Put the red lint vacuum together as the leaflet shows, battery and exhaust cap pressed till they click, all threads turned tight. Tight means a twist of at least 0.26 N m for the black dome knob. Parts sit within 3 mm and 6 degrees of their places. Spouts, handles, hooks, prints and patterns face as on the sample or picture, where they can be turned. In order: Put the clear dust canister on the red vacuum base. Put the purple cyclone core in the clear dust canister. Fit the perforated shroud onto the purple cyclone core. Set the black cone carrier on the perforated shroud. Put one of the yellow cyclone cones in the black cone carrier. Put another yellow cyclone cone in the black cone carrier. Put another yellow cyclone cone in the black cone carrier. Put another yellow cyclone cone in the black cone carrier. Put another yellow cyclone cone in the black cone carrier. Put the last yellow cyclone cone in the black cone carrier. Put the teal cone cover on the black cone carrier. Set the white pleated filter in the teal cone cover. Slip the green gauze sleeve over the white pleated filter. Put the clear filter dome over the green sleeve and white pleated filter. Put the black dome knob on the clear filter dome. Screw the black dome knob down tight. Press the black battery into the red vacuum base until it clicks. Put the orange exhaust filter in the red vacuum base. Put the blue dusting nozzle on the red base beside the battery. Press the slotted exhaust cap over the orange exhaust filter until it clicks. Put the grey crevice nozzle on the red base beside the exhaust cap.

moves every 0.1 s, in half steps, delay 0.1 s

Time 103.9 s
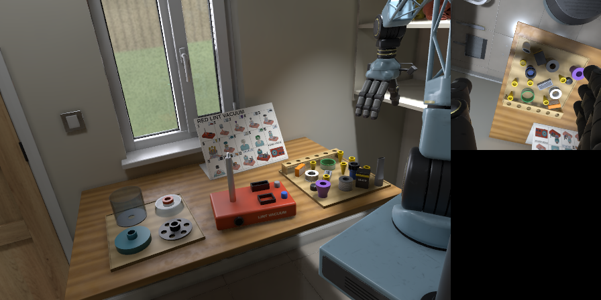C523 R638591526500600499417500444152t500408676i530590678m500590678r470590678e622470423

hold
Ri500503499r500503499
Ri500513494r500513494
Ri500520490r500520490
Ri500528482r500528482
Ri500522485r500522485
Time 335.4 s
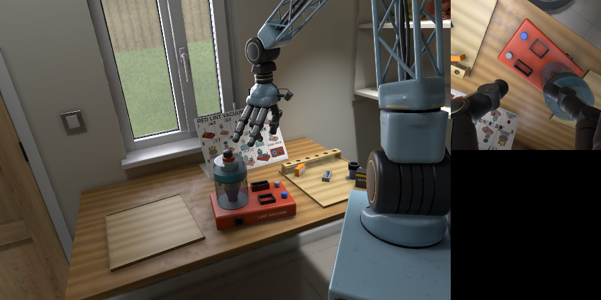C523 R534596504499600501431500427051t500462676i530622659m500536678r470625657e588466419

R604518521499494498500e526500496
R604522521499494498500
R602528520501494497500
R600534521501494497500
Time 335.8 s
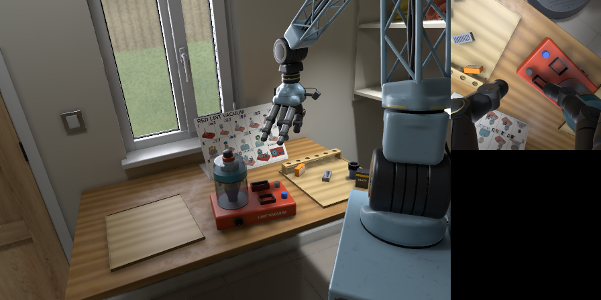C523 R554599507499600500435499424051t500462676i530622659m500536678r470625657e592466419

R599542519
R596548518500496500500
R594554517500494500500
R592558518502494499500
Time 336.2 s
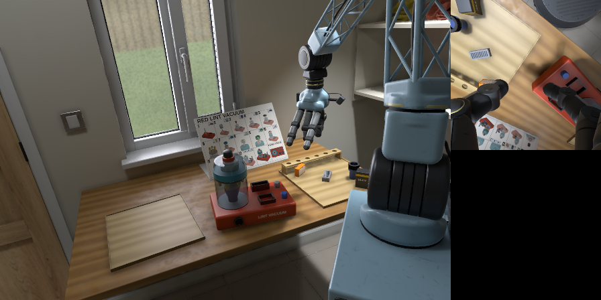C523 R577609512499600500438499422051t500462676i530622659m500536678r470625657e600468425

R590562519501494497500e533518543
R589564517501496497500
R588566519501496497500
R590566519502494499500
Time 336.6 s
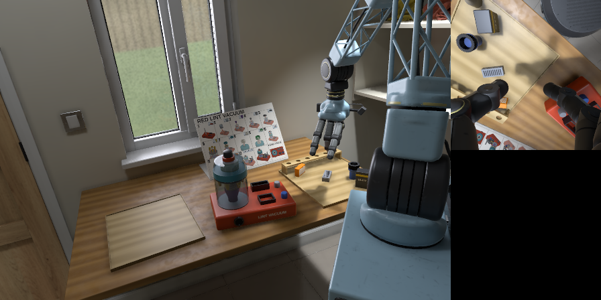C523 R593621515500600500441500419051t500462676i530622659m500536678r470625657e607472432

R590566519502494499500
R588564518502496499500
R583560517502496499500
R573554515
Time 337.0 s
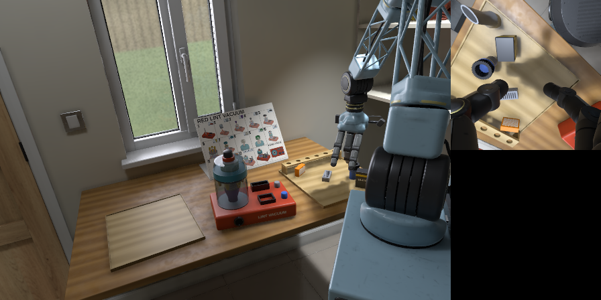C523 R612635519499600500444500417051t500462676i530622659m500536678r470625657e618479442

R554544510501498497500
R531532507501498497500
R514518503
hold
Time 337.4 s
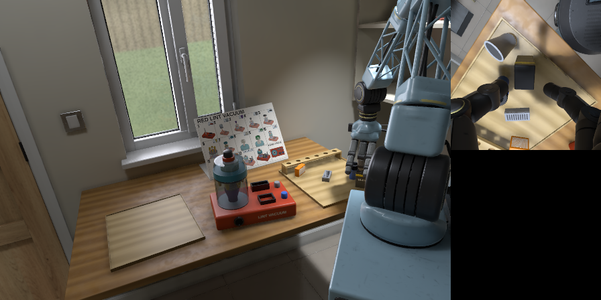C523 R624644521500600500446500416051t500462676i530622659m500536678r470625657e626485448

R500498500500500500500
R497498499
hold
R498502501
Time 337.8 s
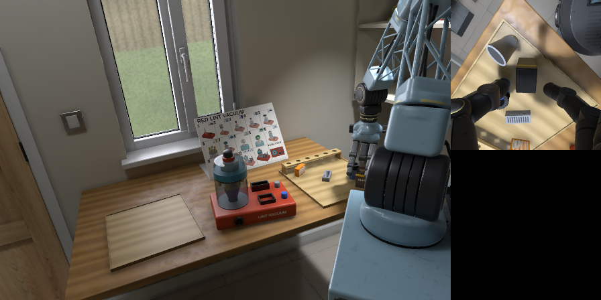C523 R625645521500600500446500416051t500462676i530622659m500536678r470625657e627485449

R498516501500498500500
R500534500
R500548500500498500500
R500552500t500502500i500503497m500499500
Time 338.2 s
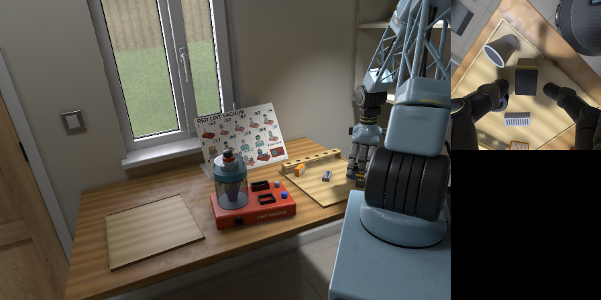C523 R625650521500600500447500415051t500462676i530622659m500536678r470625657e628488453

R500546500t500505500m500495500
R500536500t500509500m500492500
R499520498t500511500i500503497m500489500
Rt500501500m500499500
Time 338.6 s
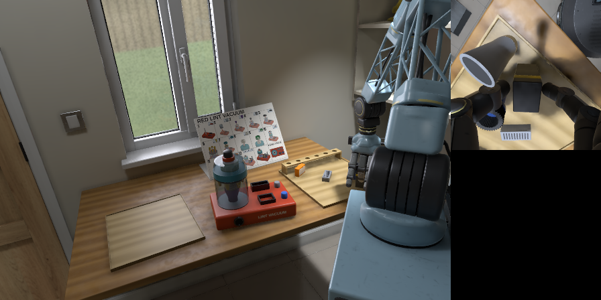C523 R625658521500600500447500415043t500466676i530621660m500533678r470625657e629492458

Rt500507498i500502498m500490497r500497503
Rt500515495i500499501m500478492r500493506
Rt500524491i500496504m500465485r500493506
Rt500524491i500493506m500465485r500492506
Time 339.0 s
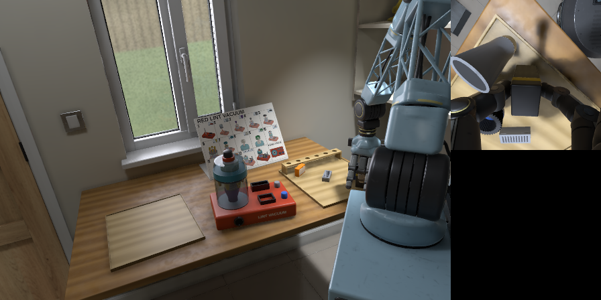C523 R625659521500600500447500415031t500471675i530620661m500526677r470623659e629492458

Rt500524491i500492506r500492506
Ri500492506r500492506
Ri500493505r500492505
Rr500492505
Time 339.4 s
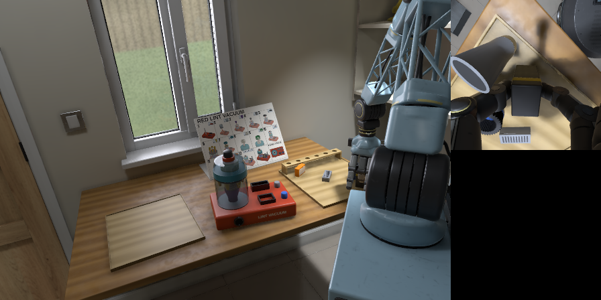C523 R625659521500600500447500415029t500473675i530611668m500525677r470612667e629492458

Ri500498501r500492505
Rr500492505
Ri500499500r500492505
R500498500i500496502r500494503
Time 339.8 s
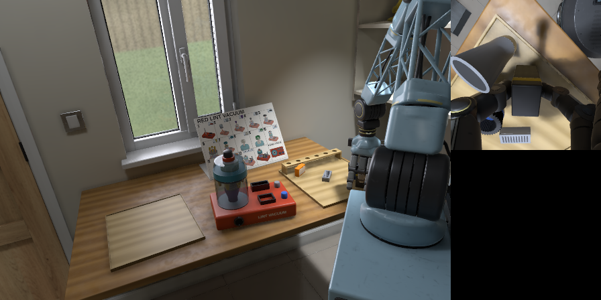C523 R625659521500600500447500415029t500473675i530607670m500525677r470604672e629492458

R497488499i500495503r500497501
R495470498500498500500i500494503
R480454493500496500500i500495503r500498501
R454446484500490500500r500497501
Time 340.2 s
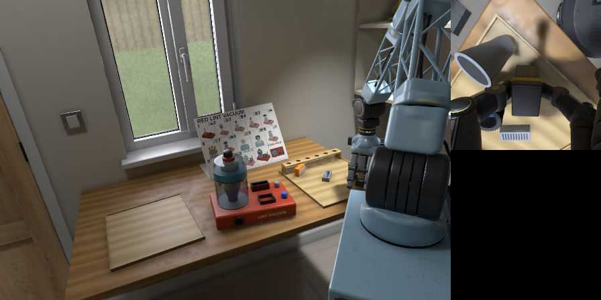C523 R624657521500600500448500415029t500473675i530603673m500525677r470598675e628491457

R430440477500486500500i500497501
R415438473500482500500
R410438471500482500500
R410440471498482501500i500497501
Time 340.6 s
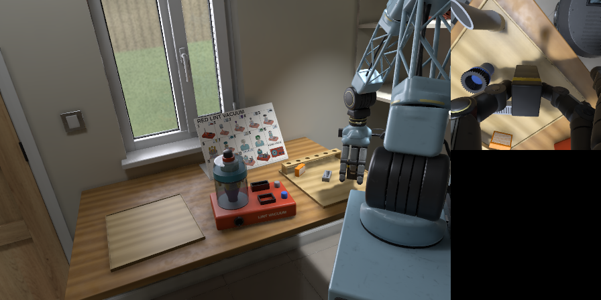C523 R611645517500600501456501410029t500473675i530598675m500525677r470595676e620483448

R408440471498482501500
R410444471498482501500
R408452471498480501500
R405462470498480501500
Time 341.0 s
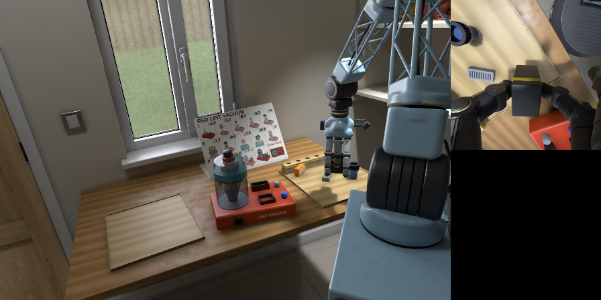C523 R590631510501600501469501405029t500473675i530595676m500525677r470595676e608474436

R403472471501480502500
R405480470501480502500
R404490468498480501500
R401500470498480501500
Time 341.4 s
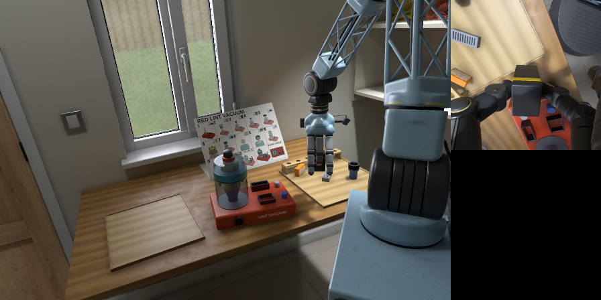C523 R573626505500600501482501402029t500473675i530595676m500525677r470595676e602471433

R399512471498480501500
R400520468499480503500
R400526468501480502500
R399530466501480502500
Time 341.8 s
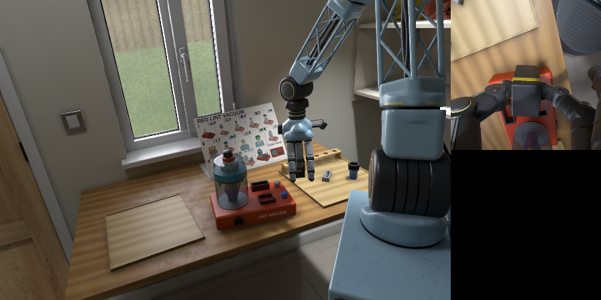C523 R552628499500600500496500400029t500473675i530595676m500525677r470595676e595472436

R400530468500480500500
R410530471498482501500
R428526478499486503500
R453522485499490503500
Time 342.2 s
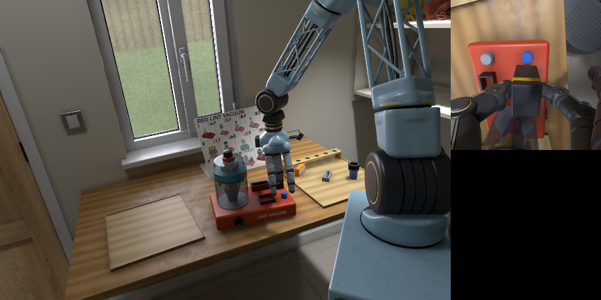C523 R531635492501600500510500401029t500473675i530595676m500525677r470595676e586476445

R475514493501494502500
R490506496
hold
hold
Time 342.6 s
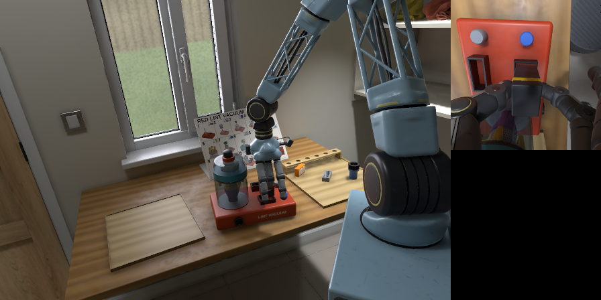C523 R524639490500600500515500401029t500473675i530595676m500525677r470595676e583478449

hold
R499504503
R500510504500498500500
R500512504
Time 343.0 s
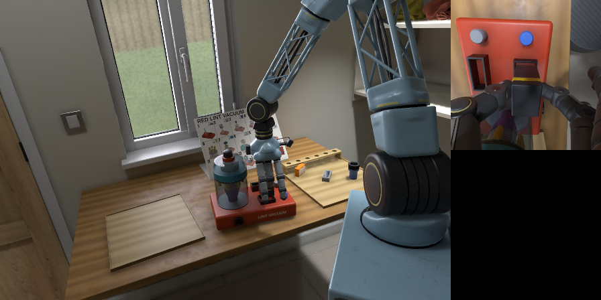C523 R524639490500600500515500401029t500473675i530595676m500525677r470595676e583478449

R501512502
R499510498
R499510498
hold
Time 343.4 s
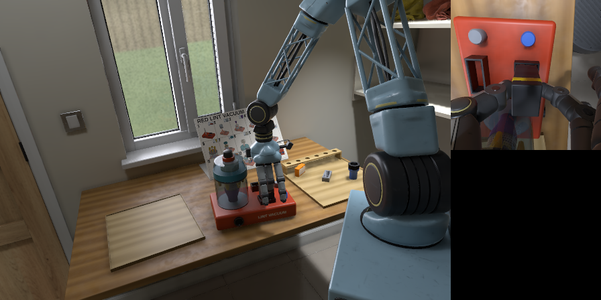C523 R524642491500600500516500401029t500473675i530595676m500525677r470595676e581480452

hold
hold
R500504500t500526489m500460481
R500510500t500527489m500459480
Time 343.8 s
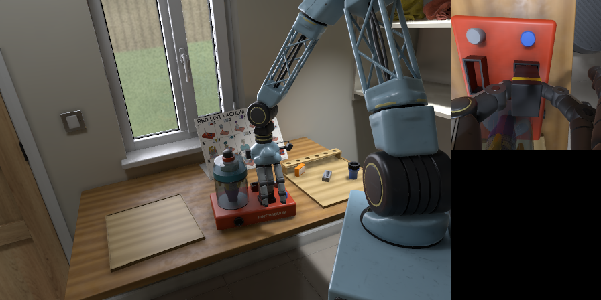C523 R524643491500600500516500401029t500473675i530595676m500525677r470595676e581480453

R501514502
R501516502
R500516500e499512518
R500518500e499512518
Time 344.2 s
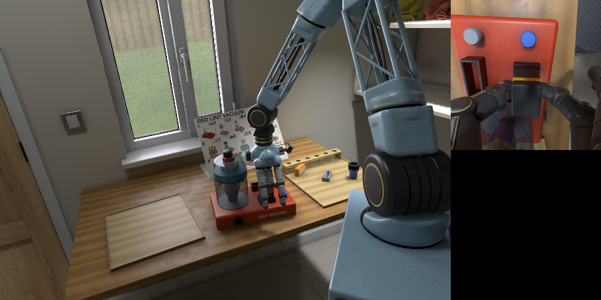C523 R524645491500600500516500401029t500473675i530595676m500526677r470595676e581481455

Re496510512
hold
hold
R502500499
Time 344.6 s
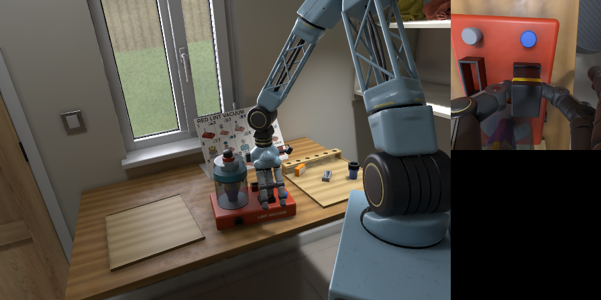C523 R524646491500600500516500401028t500473675i530595676m500526677r470595676e581482456

R502492499
R502492499
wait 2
R500498500500500500500t500514495m500478492
R500502500t500501500m500499500
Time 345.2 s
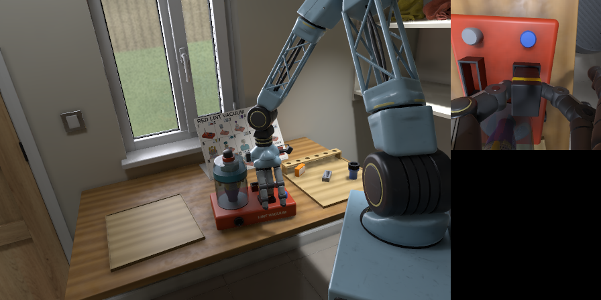C523 R524646491500600500516500401029t500473675i530595676m500526677r470595676e581482456

Rt500499500m500501500
Rt500499500
Rt500499500
Rt500499500m500500499
Rt500495500i500502499m500504500r500502499
Rt500494500i500515492m500506501r500515492
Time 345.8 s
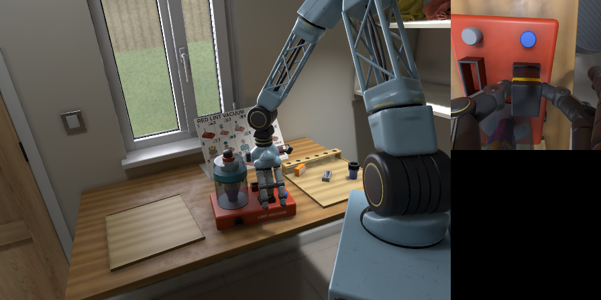C523 R524646491500600500516500401035t500470675i530595676m500529677r470595676e581482456

Rt500494500i500520489m500506501r500517491
Rt500497500i500520488m500503501r500517490
R500496500i500515489r500515489
R500480500i500510492r500513490
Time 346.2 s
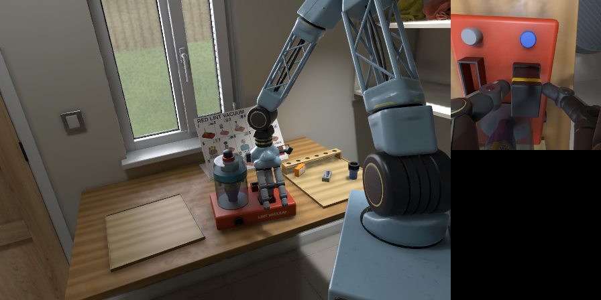C523 R524646491500600500516500401045t500465675i530616665m500534678r470612667e581482456

R501458502t500501500i500507493m500499500r500511491
R503430501t500504500m500495500
R503414503r500503498
R506416508500496496500t500504500m500495500
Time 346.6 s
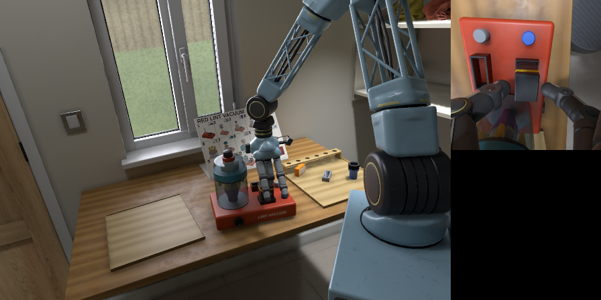C523 R524635491500600500516500401041t500466675i530621661m500531678r470624657e584478450

R512432519501492491500t500504500m500495500
R521460535504488488500t500504500
R531486548506484482500t500502500m500496499
R538512560509478479500t500511497i500503498m500483494r500497503
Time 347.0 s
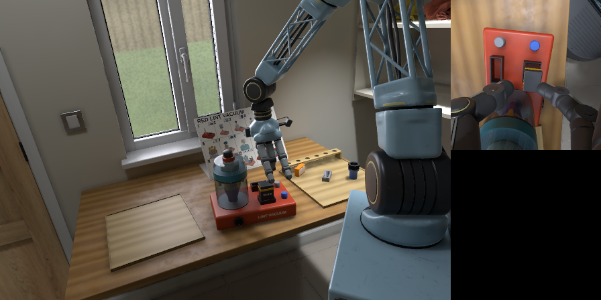C523 R528623496506600503522501403032t500471675i530619662m500526678r470625657e587473440

R541530567510474476500t500501500i500505495m500499500r500499500
R545538572513474475500t500506499i500504497m500492498r500499501
R547542571515474474500t500497502i500504496m500508503r500502498
R546542570516472476500
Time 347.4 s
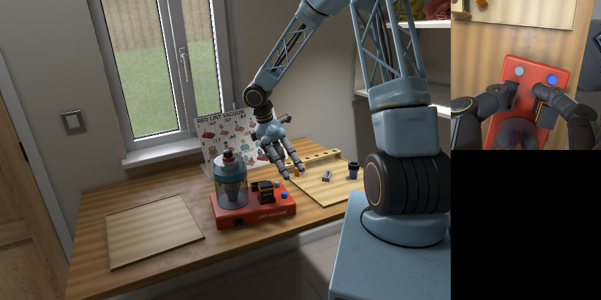C523 R537629510521597512540502408019t500476675i530623658m500519676r470624658e584477448

R546542570516472476500
R547542571519472477500r500502498
R547542571521474478500t500499500e475528539
R548542569522474480500e478530540
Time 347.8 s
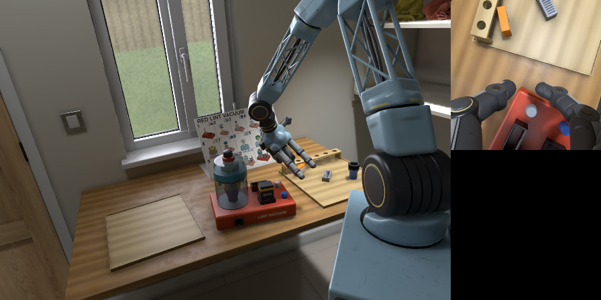C523 R548637526533591527558504418028t500473676i530625657m500524678r470622659e579483457

R548542569522472480500e478532540
R548542569523472482500e478534542
R547542567523472482500e482538544
R548542562524474484500e489540546
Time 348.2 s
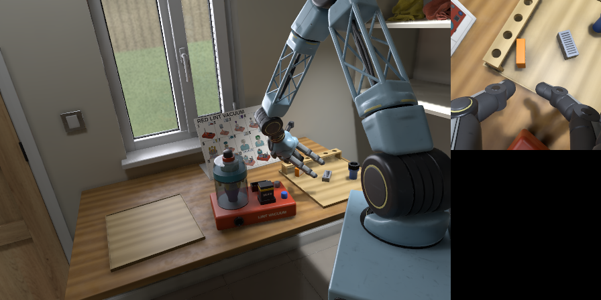C523 R558645541537580547573506432028t500473676i530625657m500525678r470623659e575489465

R541538557521478487500e497542545
R528532540516484491500
R517524525511490495500
R508516510506494498500
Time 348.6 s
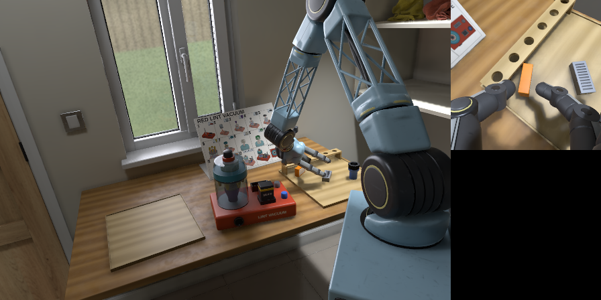C523 R566652552536571561582507443028t500473676i530625657m500525678r470623659e574497474

hold
hold
hold
hold
hold
